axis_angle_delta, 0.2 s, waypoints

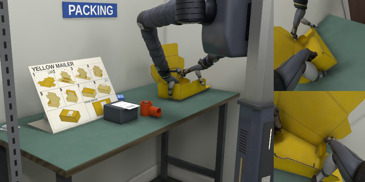R 645 -221 64, 15 5 -99, 93 32 16, 96, tips 16 -37 106, 21 130 107, 6 132 108, -13 131 104, -31 125 83. L 555 -25 22, 2 -1 -100, -43 90 -2, 26, tips 19 -22 124, 22 -67 124, 9 -59 126, -13 -72 121, -27 -87 110. Base. Camera -991 974 486, 87 -43 -23, -44 -90 0

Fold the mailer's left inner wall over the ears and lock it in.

right position: -0.3 -0.1 -1.0; rotation: -0.26 0.96 -0.07 2.1; thumb: 0.0 0.0 0.0; middle: -0.1 -1.2 0.6; little: 0.1 0.0 0.0
left position: -0.2 0.3 -0.1; rotation: -1.00 -0.02 0.03 1.1; gripper: 1.1; thumb: 0.0 -4.2 -1.8; index: -0.2 1.4 -0.5; middle: -0.4 2.1 -0.7; ring: 0.0 0.5 -0.1; little: 0.0 -0.1 0.0
base: 0.0 0.0 0.0
